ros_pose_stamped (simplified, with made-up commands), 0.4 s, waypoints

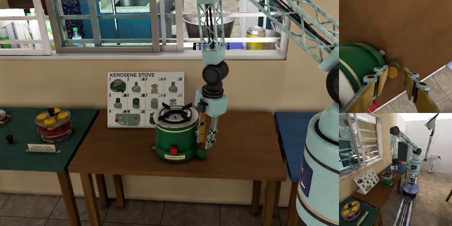R 486 -354 104, 13 -2 -99, -68 73 -10, 43. Base. Camera 439 1021 1041, 13 -86 -50, -99 -12 -5
pose: {position: {x: 0.4864, y: -0.3536, z: 0.1040}, orientation: {x: -0.368, y: 0.928, z: -0.031, w: 0.057}}
gripper: {position: 0.0429}
base: {forward: 0.0000, left: 0.0000, turn_left: 0.000}

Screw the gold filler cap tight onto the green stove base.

pose: {position: {x: 0.4866, y: -0.3536, z: 0.1040}, orientation: {x: -0.639, y: 0.767, z: -0.050, w: 0.043}}
base: {forward: -0.0001, left: 0.0000, turn_left: 0.000}
